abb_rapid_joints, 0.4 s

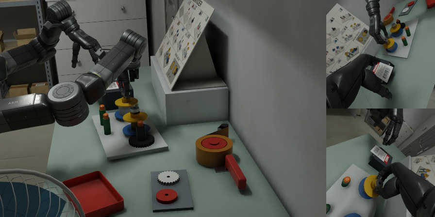R joints 108 15 -74 61 114 -82 -45, 572 16 973, -1 1 -100, -9 100 1, 21, tips 15 28 124, 24 65 125, 6 64 125, -10 43 56, -22 42 50. L joints 97 54 -45 117 90 -95 26, 453 195 1020, 0 0 -100, -82 58 0, 96, tips 15 12 123, 21 -106 124, 4 -106 125, -13 -107 122, -28 -104 102. Torso joints 161. Base. Camera 442 -1449 1537, 16 90 -40, 98 -19 -4
T_ROB_R: MoveAbsJ [108.1,14.5,-74.0,61.5,114.4,-82.5,-44.8], vmax, fine, tool0;
T_ROB_R: g_MoveTo 20.8;
T_ROB_R: Set_thumb [15.4,28.5,124.2];
T_ROB_R: Set_index [23.6,64.9,125.1];
T_ROB_R: Set_middle [5.5,63.8,124.9];
T_ROB_R: Set_ring [-10.1,43.3,55.6];
T_ROB_R: Set_little [-21.8,41.9,50.5];
T_ROB_L: MoveAbsJ [96.5,53.8,-44.5,117.4,89.5,-95.3,26.0], vmax, fine, tool0;
T_ROB_L: g_MoveTo 96.0;
T_ROB_L: Set_thumb [15.0,12.0,123.1];
T_ROB_L: Set_index [21.1,-105.6,124.2];
T_ROB_L: Set_middle [4.0,-106.2,125.3];
T_ROB_L: Set_ring [-12.5,-106.9,121.5];
T_ROB_L: Set_little [-28.1,-104.4,102.2];
Set_torso [160.9];
Set_base [0.0,0.0,0.0];

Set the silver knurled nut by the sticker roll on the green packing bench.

T_ROB_R: MoveAbsJ [109.0,14.0,-73.9,60.7,114.5,-83.3,-44.7], vmax, fine, tool0;
T_ROB_R: g_MoveTo 6.4;
T_ROB_R: Set_thumb [14.4,36.5,122.2];
T_ROB_R: Set_index [23.6,61.9,124.1];
T_ROB_R: Set_middle [6.5,58.8,122.9];
T_ROB_R: Set_ring [-10.2,43.6,55.4];
T_ROB_R: Set_little [-21.4,41.9,50.4];
Set_base [-0.1,0.1,0.0];
